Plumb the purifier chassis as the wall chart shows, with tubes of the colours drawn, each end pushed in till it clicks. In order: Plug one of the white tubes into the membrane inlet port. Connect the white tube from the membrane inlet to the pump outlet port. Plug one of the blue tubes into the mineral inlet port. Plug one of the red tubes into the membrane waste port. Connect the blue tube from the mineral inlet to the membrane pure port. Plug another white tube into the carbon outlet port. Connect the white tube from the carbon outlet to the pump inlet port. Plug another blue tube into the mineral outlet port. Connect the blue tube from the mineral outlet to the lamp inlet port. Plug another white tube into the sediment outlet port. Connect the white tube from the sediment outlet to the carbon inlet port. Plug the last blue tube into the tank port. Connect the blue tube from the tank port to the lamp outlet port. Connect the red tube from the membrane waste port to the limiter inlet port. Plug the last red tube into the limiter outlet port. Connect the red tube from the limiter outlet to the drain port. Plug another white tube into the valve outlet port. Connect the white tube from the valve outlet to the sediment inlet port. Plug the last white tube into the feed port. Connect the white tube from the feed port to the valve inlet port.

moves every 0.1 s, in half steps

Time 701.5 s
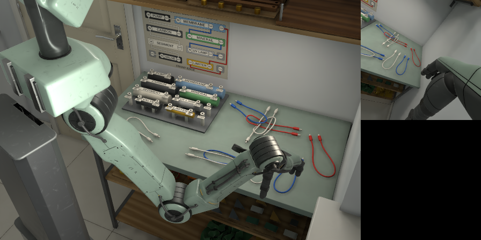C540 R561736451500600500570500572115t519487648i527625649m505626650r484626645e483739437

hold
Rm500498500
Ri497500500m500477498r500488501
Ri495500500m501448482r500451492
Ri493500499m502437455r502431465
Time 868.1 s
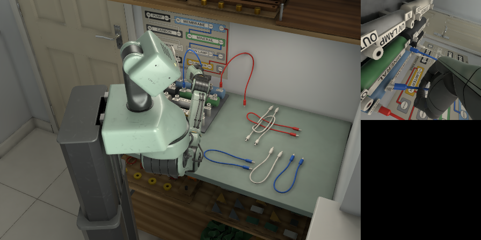C540 R520772654560534573423500563000t523546629i525564630m508554576r487552567e492773515

hold
R494506498
R490512499
R492518499
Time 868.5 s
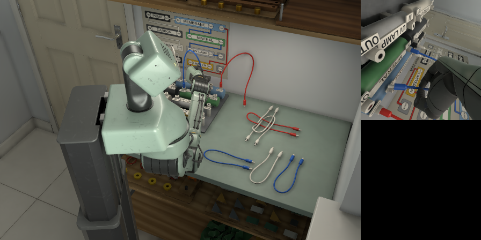C540 R519773654560534573423500563000t523546629i525564630m508554576r487552567e492773514

R496520499
R501520498
R501514498
R500508500
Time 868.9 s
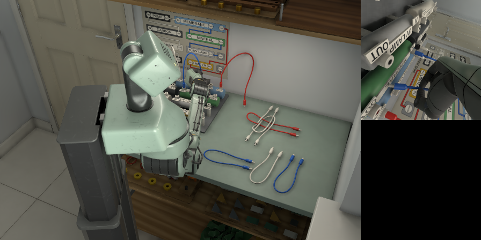C540 R518777654560534573423500563000t523546629i525564630m508554576r487552567e491774513

hold
hold
hold
Rt502521487i504481488m500500501r500500501
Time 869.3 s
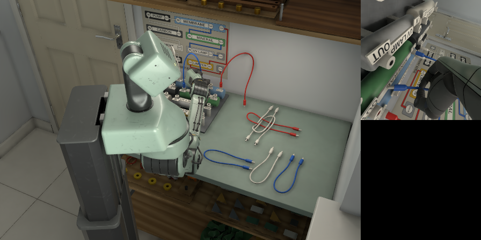C540 R518777654560534573423500563000t523546629i525564630m508554576r487552567e491774513

Rt501510493i502493494m500499506r500498505
Rt499497498i499506499m500498512r500500508
Rt499492500i498511501m499500509r500498510
Rt499491501i498511502m499500507r500498508
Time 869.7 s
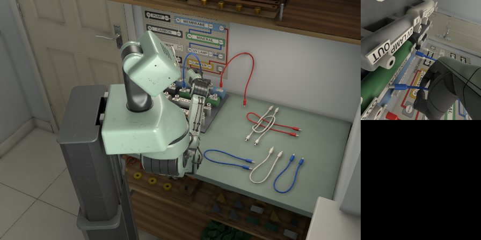C540 R518777654560534573423500563003t522540628i524572630m508553586r487550577e491774513

Rm500500503r500498504
Rt500498500i500502500
Rt500501500i500499500m500500501
hold
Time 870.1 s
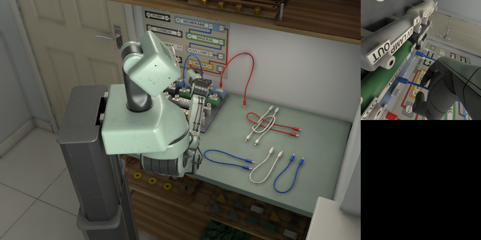C540 R518777654560534573423500563008t522537628i524576631m508552589r487548580e491774513

hold
R501504498
R503510499
R506516500
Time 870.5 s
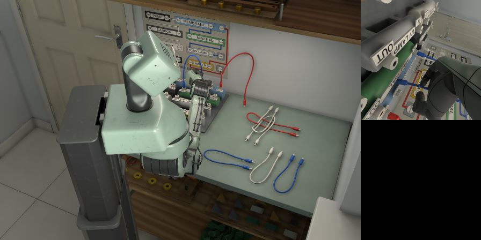C540 R519779654560534573423500563007t522538628i524575631m508552589r487548580e491774513

R506518500
R504514499
hold
hold
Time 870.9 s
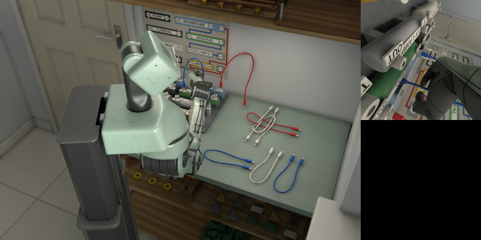C540 R520781654560534573423500563007t522538628i524575631m508552589r487548580e492775512

hold
hold
hold
R500500500500488500500
R501498498503476499500
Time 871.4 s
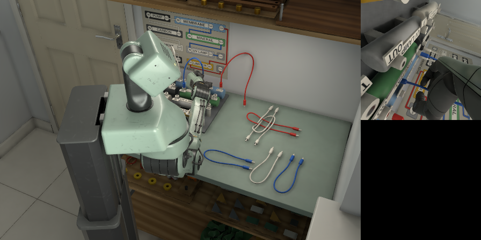C540 R519781654557534575420500561007t522538628i524575631m508552589r487548580e493775512

R503498499503470499500
R503500499503470499500
R502502501503470499500
R500508500502472501500
